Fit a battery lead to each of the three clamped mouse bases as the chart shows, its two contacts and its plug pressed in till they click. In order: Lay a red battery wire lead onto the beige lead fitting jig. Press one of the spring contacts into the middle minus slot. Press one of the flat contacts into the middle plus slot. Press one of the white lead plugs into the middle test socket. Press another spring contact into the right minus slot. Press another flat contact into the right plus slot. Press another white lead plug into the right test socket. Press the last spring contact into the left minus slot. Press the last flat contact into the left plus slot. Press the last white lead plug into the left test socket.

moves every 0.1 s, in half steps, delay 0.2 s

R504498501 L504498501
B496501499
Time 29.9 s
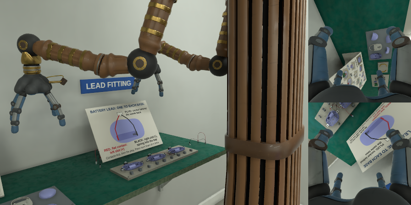C508 R490531603488599500431492572195t500390679i609500679m500609679r391500679e583497554 L385543480495599509597507477195t500610679i610500679m500390679r390500679e491494464

B485505495
B472509490
B460513485
B451516482
B446518481
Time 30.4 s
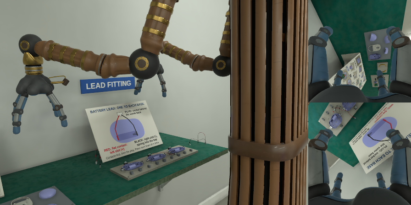C508 R498531597488599500433492574195t500390679i609500679m500609679r391500679e591498544 L390544476495599509596507474195t500610679i610500679m500390679r390500679e496494456

B445518481
B449516482
B458514484
R497504510 L497500510 B469510488
B482506493
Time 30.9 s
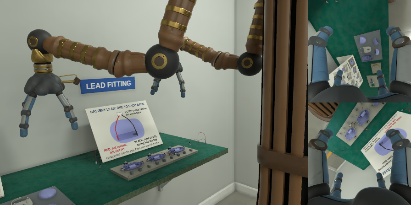C508 R521530574488599502439491578195t500390679i609500679m500609679r391500679e608497517 L405543462495599510594508468195t500610679i610500679m500390679r390500679e508494437

hold
hold
hold
hold
hold
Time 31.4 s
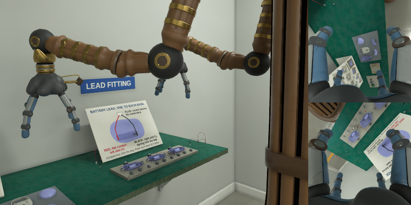C508 R524531573488599501440492579195t500390679i609500679m500609679r391500679e611497513 L406544462496599510594507467195t500610679i610500679m500390679r390500679e509494434

hold
hold
hold
hold
hold
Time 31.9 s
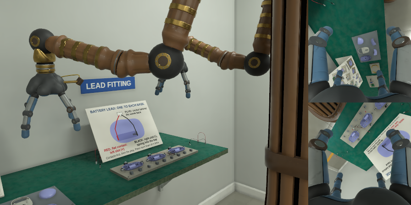C508 R524530571488599502440491579195t500390679i609500679m500609679r391500679e612497513 L406543460496599510594507467195t500610679i610500679m500390679r390500679e510494433

R504500501 L504500501
R504506499e496508499 L504506499e498508502
R505518497e496520501 L505516497e496520501
R504530499e494532501 L504528499e496532501
R504540501e494538501 L502538498e496538501
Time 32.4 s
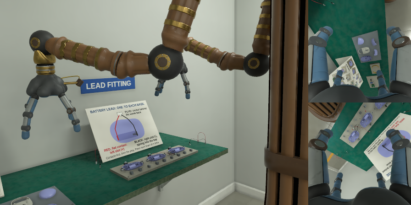C508 R524533572488599501440492579195t500390679i609500679m500609679r391500679e612500513 L406546461496599510594507467195t500610679i610500679m500390679r390500679e510496433

R502550500e498540500 L502548500e498540502
R502548500e498540500 L502546500e498540502
R504544499e498540500 L504544501e498540500
R504540499e498540502 L504540501e498540500
R504538501e496540501 L504538499e496540501
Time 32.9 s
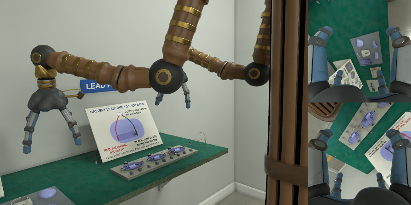C508 R524546572488599501440492579195t500390679i609500679m500609679r391500679e612511513 L406559461496599510594507467195t500610679i610500679m500390679r390500679e510507433

R504536501e494540501 L504534499e496540501
R502538498e494540501 L502536500e496540501
R502540498e494540499 L502538500e496540501
R502540500e494540499 L504538501e496540501
R504540501e496540501 L504540501e498540502
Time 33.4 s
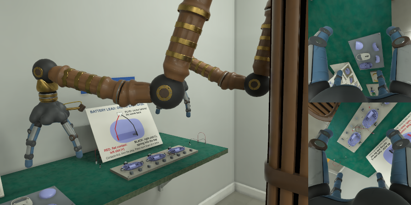C508 R524557572488599501440492579195t500390679i609500679m500609679r391500679e612522513 L406570461496599510594507467195t500610679i610500679m500390679r390500679e510519433

R504538501e496540501 L502538500e496540501
R504540499e496540501 L502538500e496540501
R502538498e494540499 L502536498e496540501
R502540500e494540499 L504538499e498540502
R502536500e494540501 L504536501e496540501
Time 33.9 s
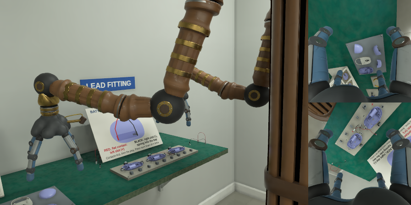C508 R524569572488599501440492579195t500390679i609500679m500609679r391500679e612534513 L406581461496599510594507467195t500610679i610500679m500390679r390500679e510530433

R504528501e492540501 L504528501e494538501
R504516501e492526501 L502514500e494526501
hold
hold
hold
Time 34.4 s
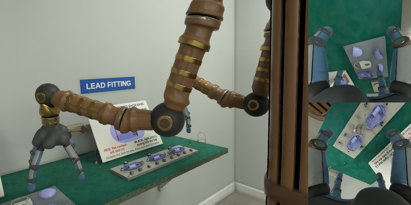C508 R524575572488599502440491579195t500390679i609500679m500609679r391500679e611542513 L406588461496599510594507467195t500610679i610500679m500390679r390500679e510539433

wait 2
Ri501500500r499500500
Ri508500497r492500497
Ri521500490r479500490
Ri524500487r476500487
Ri522500486r478500486
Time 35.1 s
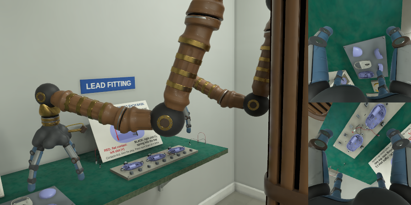C508 R524575572488599501440492579195t500390679i614500678m500609679r386500678e611542513 L406588461496599510594507467195t500610679i610500679m500390679r390500679e510538433

Ri516500489r484500489
Ri511500492r489500492
Ri507500494r493500494
Ri504500497r496500497
Li501500500r499500500
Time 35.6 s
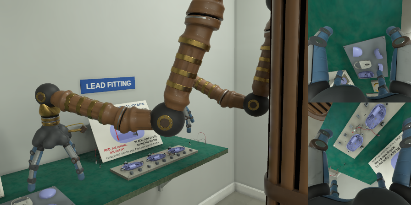C508 R524575572488599501440492579195t500390679i643500660m500609679r357500660e611542513 L406588461496599510594507467195t500610679i610500679m500390679r390500679e510538433

Li508500497r492500497
Li520500490r480500490
Li530500483r470500483
Li522500487r478500487
Li515500489r485500489
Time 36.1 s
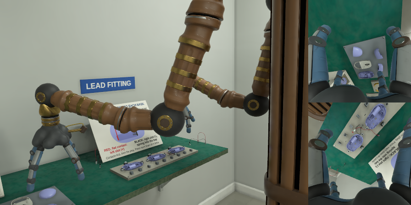C508 R524575572488599501440492579195t500390679i646500658m500609679r354500658e611542513 L406588461496599510594507467195t500610679i623500673m500390679r377500673e510538433

Li509500493r491500493
hold
hold
R519502497499492506500t500504500m500496500 L518498515500512502500t500496500m500504500
R537508495500482514500t500510500m500491500 L535500534498526502500t500491500m500510500
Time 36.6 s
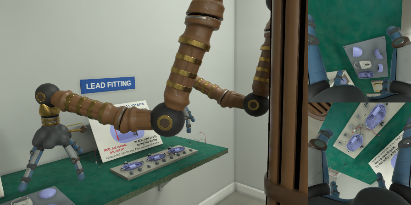C508 R524575572488599501440492579195t500390679i646500658m500609679r354500658e611542513 L406588461496599510594507467195t500610679i646500658m500390679r354500658e510538433

R561516495501472522500t500512500m500488500 L555500555495540503500t500488500m500512500
R578520495502466529500t500510500m500489500 L567502568495550503500t500490500m500511500
R586522494503462533500t500507500m500489500e644502483 L572502573495556503500t500493500m500511500
R586522490505460535500t500505500m500489500e640492466 L574504576495558503500t500495500m500511500
R587524488509460538500t500505500m500489500e636484455 L572506575495558503500t500495500m500511500
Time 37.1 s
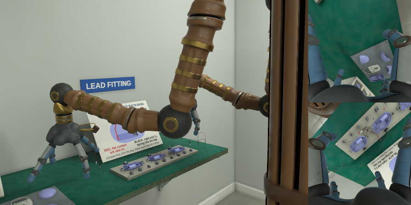C508 R537579570471596498425478563172t500404679i646500658m500596679r354500658e641544511 L419589474496600508577508436172t500596679i646500657m500404679r354500657e519541434

R587524487511460538500t500506500m500489500e635474451 L573506578496558501500t500494500m500511500
R589524487512462540500t500507500m500489500 L575506578496558501500t500493500m500511500
R591526489516464541500t500508500m500489500 L575506578496560501500t500492500m500512500
R592526491520466541500t500508500m500489500 L575504578496560501500t500492500m500512500
R586524490520468541500t500508500m500489500 L573504578496558499500t500492500m500512500
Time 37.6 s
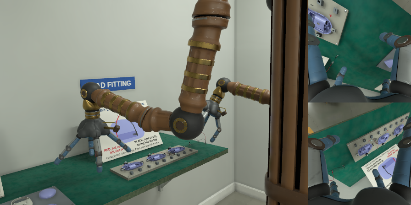C508 R560585567442581490421446528146t500414679i646500658m500579679r354500658e677536498 L439590495497600505529505405146t500587679i646500657m500421679r354500657e526542436

R584524490520472539500t500508500m500488500e596446490 L572506575496558499500t500492500m500512500
R576522491521476535500t500508500m500488500e593444512 L572506577496558499500t500492500m500512500
R559518497518484527500t500508500m500488500e558462504 L579504582496562499500t500492500m500512500
R539512498512492518500t500509500m500488500e523482493 L584504587498568500500t500491500m500512500
R519504497505496509500t500511500m500487500 L584506589498570498500t500489500m500512500
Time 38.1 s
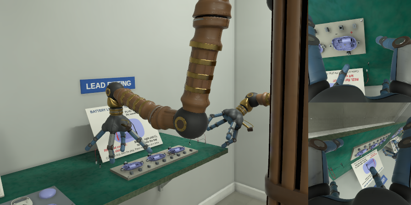C508 R581590565421559485441419495116t500426679i646500658m500562679r354500658e700523495 L460592518498600501472500404115t500574679i646500657m500439679r354500657e527542440

Rt500512500m500487497 L584508589496568497500t500488499m500513496
Rt500512500m500487492 L584506589496568497500t500488500m500513492
R498500498500500500500t500513499m500488488 L584504587499568496500t500488500m500511489
Rt500513499m500489487 L584504587499568496500t500488500m500511487
R501498496t500513494m500489491 L579512580499564496500t500488495m500511491
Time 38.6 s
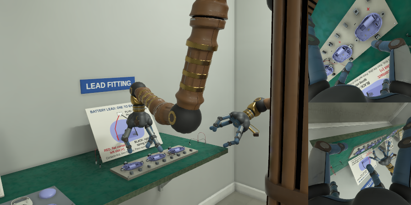C508 R584591565418554485446416490079t500443679i646500658m500542674r354500658e701522495 L484594543499600497418497443078t500557679i646500657m500459674r354500657e522539451

Rt500512491m500489496 L558534559501548496500t500487490m500511495
Rt500510488m500490498 L535548537501528496500t500490489m500510499
Rt500511489m500488499 L516540514503512496500t500489489m500512500
Rt500511493m500489499 L502524500t500489493m500511500
Rm500495500 L499512496t500491496m500506500
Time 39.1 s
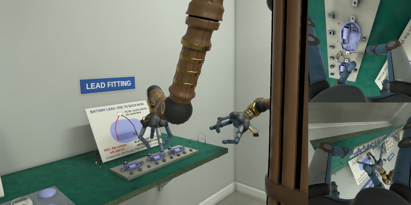C508 R585591565417554485446416490043t500463668i646500658m500526663r354500658e701522495 L500602560500600494401499485043t500538668i646500657m500474663r354500657e519535462

Rt500505499m500495500 Lt500494499m500504500
Rt500504500 L498498498t500496500m500502500
Rt500504500m500498500 Lt500496500
Rt500506500 Lt500494500
Rt500505500 Lt500494500
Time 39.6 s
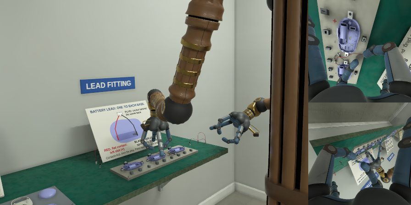C508 R585591564417554485447416490022t500474663i646500658m500516663r354500658e701522495 L500605560501600496401500485022t500526663i646500657m500483663r354500657e519535461

R499498494t500505500 L499498496t500495500
Rt500505500 L499498494t500495500
Rt500501499m500497498 Lt500498498i499500501m500504497r502500501
R501498496t500501500m500499500 Lt500498500i499500500m500500499r501500500
Rt500501500m500501500 L500498498t500499500i499500500r499500500
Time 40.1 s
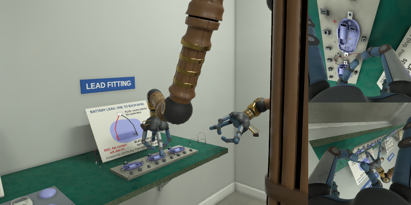C508 R584591564417554485446416490014t500482663i646500658m500516663r354500658e701522494 L500605560501600496401500485014t500517663i646500657m500484663r354500657e519536460

Rm500501501 Li501500499m500498501
Rt500502500 L503504494500502500500t500499500
L505512491500504500500
L505520491
L503526492
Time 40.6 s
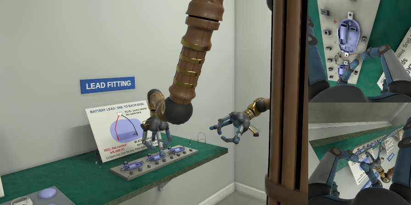C508 R584591564417554485446416490012t500484663i646500658m500516663r354500658e702522494 L500605560501600496401500486012t500516663i647500657m500484662r354500657e520536460

L501522496
L498512498
hold
hold
L501500496
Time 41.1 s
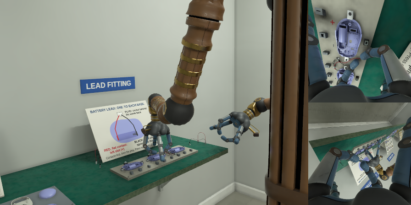C508 R584591564417554485446416490012t500484663i646500658m500516663r354500658e702522494 L500611559501600495401500487012t500516663i646500657m500484662r354500657e520536459

hold
L500500498
hold
hold
Lt500497500m500503500
Lt500495500m500504500
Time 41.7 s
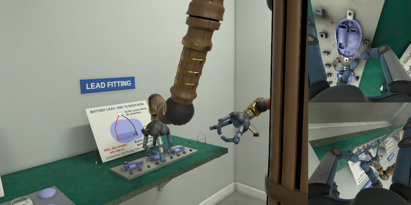C508 R584591564417554485447416490012t500484663i646500658m500516663r354500658e701522494 L501611559501600496401500487011t500515662i646500657m500484662r354500657e520536459

Lm500504500
Lt500496501m500504501
Lt500496501m500504501
Lt500496501m500504501
Lt500495500m500505501
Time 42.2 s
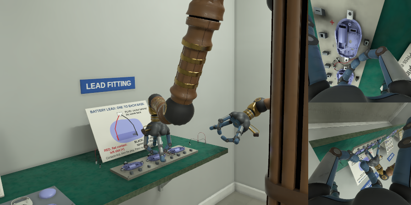C508 R584591564417554485447416490012t500484663i646500658m500516663r354500658e701522494 L501611559501600496401500487000t500509663i646500657m500490663r354500657e520536459

Lt500495500m500506501
Lt500496500m500504500
Lt500497497i497500502m500505496r502500502
Lt500496496i493500506m500506495r506500505
Li492500506m500507495r508500506
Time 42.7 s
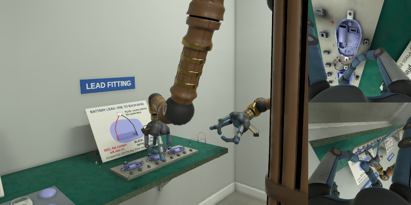C508 R585591564417554485447416490012t500484663i646500658m500516663r354500658e701522494 L501610559500600496401500487000t500506665i646500658m500492665r354500657e520536459

Li493500506r508500506
Li492500506r507500505
hold
L501502496i493500505r505500504
L501498496
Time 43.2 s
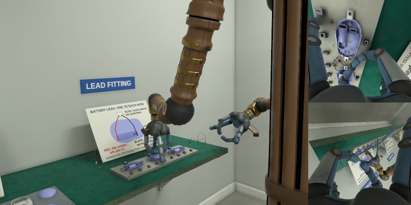C508 R584591564417554485447416490012t500484663i646500658m500516663r354500658e701522494 L501610559501600496401500487000t500506664i634500667m500492664r365500666e520536459

L501492496i496500502r505500503
L505478495i498500501r504500503
L513464492502498500500
L524454489504494501500
L533446485504492501500
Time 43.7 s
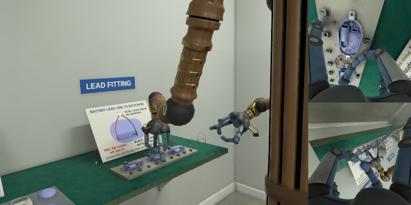C508 R584591564417554485447416490012t500484663i646500658m500516663r354500658e702522494 L502606558500600496401500486000t500507664i629500670m500492665r370500670e521537458

L535442483502488500500
L533438485502480500500
L530434488502468500500
L526428490500456500500
L520424489500444500500
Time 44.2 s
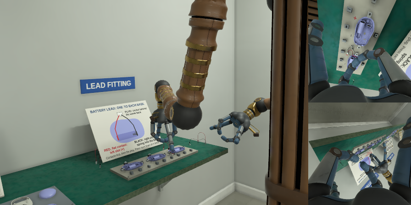C508 R584591564417554485447416490012t500484663i646500658m500516663r354500658e701522494 L511589555500600500405500469000t500507664i629500670m500492665r371500670e526539454

L513430492500442500500
L509456495498462498500
L505478497498482498500
L502486498500490500500e481496507
L503482505500492500500e459490506
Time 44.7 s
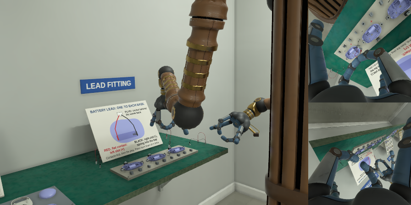C508 R584591564417554485447416490012t500484663i646500658m500516663r354500658e701522494 L514575554500600500425500434000t500507664i629500670m500492665r371500670e527539455

L502484502500490498500e443486504
L499492492498490498500e442486496
L499494490498490500500e454490495
L501488494500490500500e465490501
L503488494500490498500e471490502
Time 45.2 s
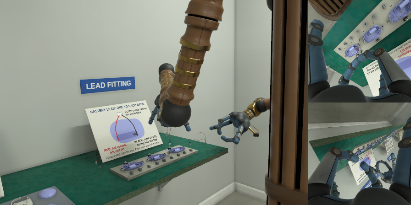C508 R584591564417554485446416490012t500484663i646500658m500516663r354500658e701522494 L515572554499600500431499427000t500507664i629500670m500492665r371500670e515536455

L501488496500490498500e471490504
L503488496500492498500e473490504
L501488496500492498500e473488504
L501488496500490500500e473488504
L503488496500490500500e473488506
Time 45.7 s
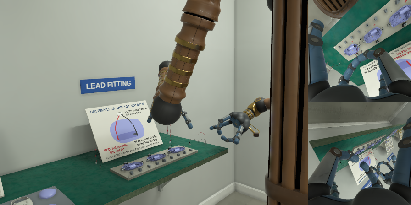C508 R584591564417554485447416490012t500484663i646500658m500516663r354500658e702522494 L515569553500600500438500421000t500507664i629500670m500492665r371500670e508534455

L503484496500486498500e469484508
L505466495500472498500e444470512
L507448493500454500500e418454518
L510444487498446498500e418450518
L517452478498440498500e432456512
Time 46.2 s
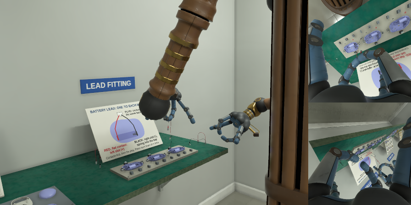C508 R585591564417554485447416490012t500484663i646500658m500516663r354500658e702522494 L517561553499600500459500409000t500507665i629500670m500492665r371500670e494527457

L524458471500436498500e445462504
L532470458500434498500e458474494
L542484448498432498500e474486484
L545494442498432498500e483494479
L545498440498432498500e485498476
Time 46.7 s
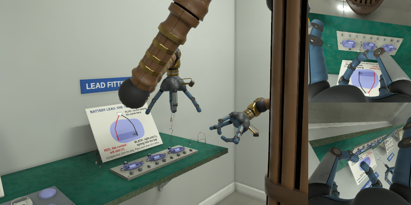C508 R584591564417554485447416490012t500484663i646500658m500516663r354500658e702522494 L524552544499600500520501402000t500507665i629500670m500492665r371500670e481519456

L538500451498444498500e491502480
L525498465498462498500e494500489
L513498480498480498500e495498495
hold
hold
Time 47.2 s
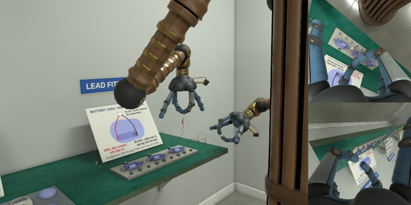C508 R584591564417554485447416490012t500484663i646500658m500516663r354500658e701522494 L533552533500600500560500420000t500507665i629500670m500492665r371500670e479519452

hold
hold
hold
hold
hold
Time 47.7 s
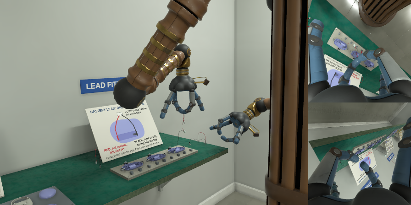C508 R584591564417554485447416490012t500484663i646500658m500516663r354500658e702522494 L533552533500600499560499420000t500507665i629500670m500492665r371500670e479519452

hold
hold
hold
hold
hold
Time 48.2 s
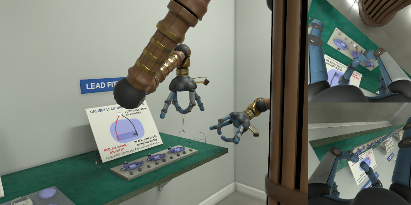C508 R584591564417554485447416490012t500484663i646500658m500516663r354500658e702522494 L533552533500600499560499420000t500507665i629500670m500492665r371500670e479519452

hold
hold
hold
hold
hold
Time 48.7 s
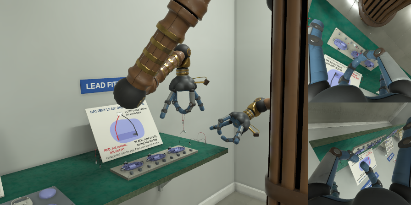C508 R584591564417554485447416490012t500484663i646500658m500516663r354500658e702522494 L533552533500600499560499420000t500507665i629500670m500492665r371500670e479519452

hold
hold
hold
hold
hold
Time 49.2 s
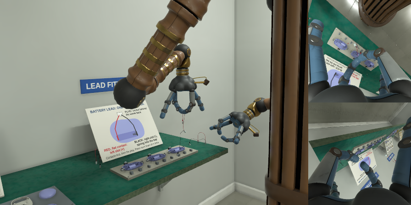C508 R584591564417554485447416490012t500484663i646500658m500516663r354500658e702522494 L533552533500600499560499420000t500507665i629500670m500492665r371500670e479519452

hold
hold
hold
hold
hold
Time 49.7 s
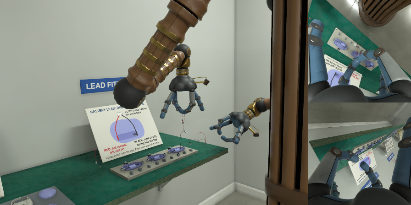C508 R584591564417554485447416490012t500484663i646500658m500516663r354500658e702522494 L533552533500600499560499420000t500507665i629500670m500492665r371500670e479519452

hold
hold
hold
hold
hold
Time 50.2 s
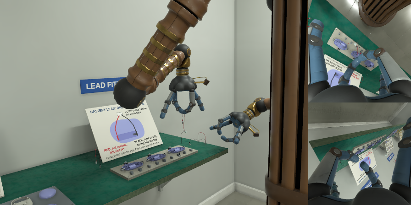C508 R584591564417554485447416490012t500484663i646500658m500516663r354500658e702522494 L533552533500600499560499420000t500507665i629500670m500492665r371500670e479519452

hold
hold
hold
hold
hold
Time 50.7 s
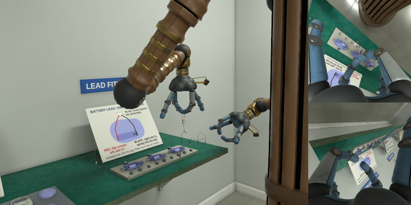C508 R584591564417554485447416490012t500484663i646500658m500516663r354500658e702522494 L533552533500600499560499420000t500507665i629500670m500492665r371500670e479519452

hold
hold
hold
hold
hold
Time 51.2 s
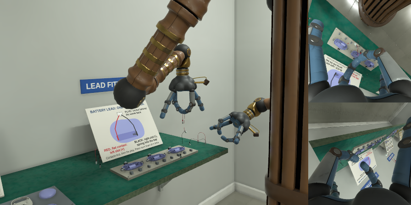C508 R584591564417554485447416490012t500484663i646500658m500516663r354500658e702522494 L533552533500600499560499420000t500507665i629500670m500492665r371500670e479519452

hold
hold
hold
hold
hold
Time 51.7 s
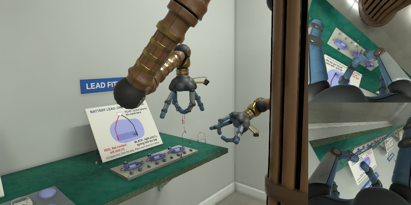C508 R584591564417554485447416490012t500484663i646500658m500516663r354500658e702522494 L533552533500600499560499420000t500507665i629500670m500492665r371500670e479519452

hold
hold
hold
hold
hold
